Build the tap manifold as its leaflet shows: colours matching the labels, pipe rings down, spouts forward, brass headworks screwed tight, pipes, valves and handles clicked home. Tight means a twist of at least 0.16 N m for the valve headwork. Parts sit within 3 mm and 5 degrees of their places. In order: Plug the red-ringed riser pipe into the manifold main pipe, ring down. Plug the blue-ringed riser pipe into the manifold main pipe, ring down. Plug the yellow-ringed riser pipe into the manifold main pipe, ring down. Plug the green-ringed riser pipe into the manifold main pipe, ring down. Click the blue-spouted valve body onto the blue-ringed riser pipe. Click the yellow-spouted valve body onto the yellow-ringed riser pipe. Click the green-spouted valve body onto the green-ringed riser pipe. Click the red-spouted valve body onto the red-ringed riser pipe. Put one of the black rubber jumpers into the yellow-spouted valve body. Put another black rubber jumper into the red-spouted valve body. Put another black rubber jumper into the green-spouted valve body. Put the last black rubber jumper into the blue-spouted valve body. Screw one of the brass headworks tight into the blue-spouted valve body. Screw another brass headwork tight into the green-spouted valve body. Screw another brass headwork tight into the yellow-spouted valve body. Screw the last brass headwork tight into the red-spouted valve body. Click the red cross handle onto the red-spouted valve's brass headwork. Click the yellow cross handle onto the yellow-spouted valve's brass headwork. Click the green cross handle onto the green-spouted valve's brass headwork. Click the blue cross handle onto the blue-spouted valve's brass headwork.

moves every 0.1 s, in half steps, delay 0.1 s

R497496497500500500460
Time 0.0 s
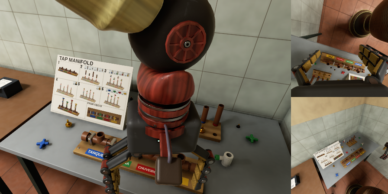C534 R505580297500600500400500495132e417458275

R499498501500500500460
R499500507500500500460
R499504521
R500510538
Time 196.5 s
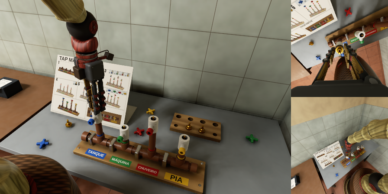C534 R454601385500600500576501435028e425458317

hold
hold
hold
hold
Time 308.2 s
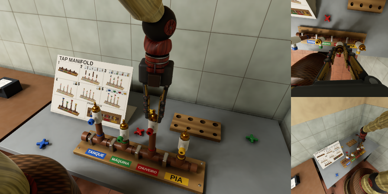C534 R507595368500600500593500464026e442460318

R498498496500542500500
hold
R498498496499502499500
hold
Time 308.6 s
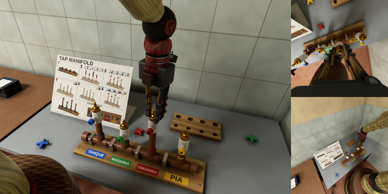C534 R507595368500600500581500441030e442460318

R497496497500500500500
hold
hold
R499496499500494500500
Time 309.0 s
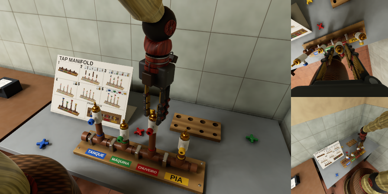C534 R507595367500600500580500440041e442460318

R499496499500474500500
R499496499500446500500
R497498497500416500500
R497498497500394500500
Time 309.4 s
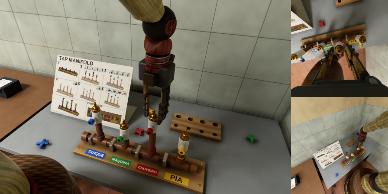C534 R507595367500600500593500464040e442460318

R497498497501384501500
R499496499501380501500
R499496499500380500500
R499496499500380500500
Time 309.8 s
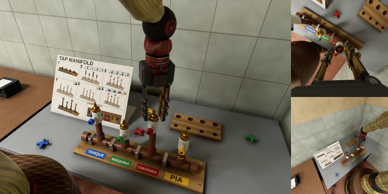C534 R507595368500600500590500544040e442460318

R497496497500382500500
R498496496501382501500
R498496496501380501500
R500498497500380500500
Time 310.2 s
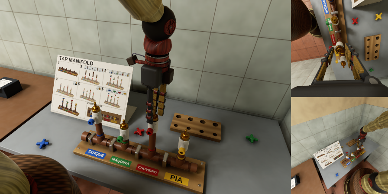C534 R507595367500600500526500597040e442460318

R499498499500382500500
R497498500500382500500
R497496497501380501500
R497496497501380501500
